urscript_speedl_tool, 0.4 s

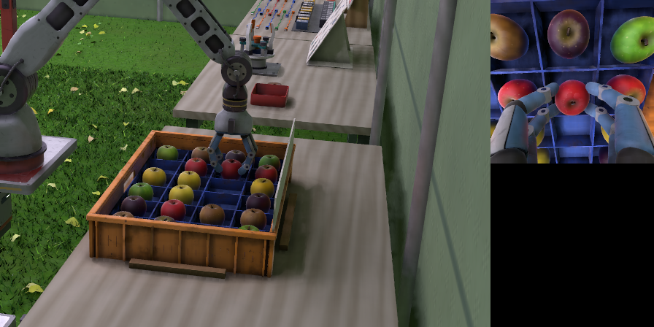R 7 720 1876, 0 100 0, 99 0 -14, 39, tips 19 -27 146, 18 28 146, -18 26 146, -18 -27 146. Base. Camera 797, 2 35 93, 100 -6 0

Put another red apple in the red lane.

speedl(in_tool([0.002, -0.001, 0.017, 0.00, 0.00, 0.00]), a=5)
rq_move(206)
set_thumb([0.000, 0.000, 0.000])
set_index([0.000, 0.000, 0.000])
set_middle([0.000, 0.000, 0.000])
set_ring([0.000, 0.000, 0.000])
set_base([0.000, 0.000, 0.000])
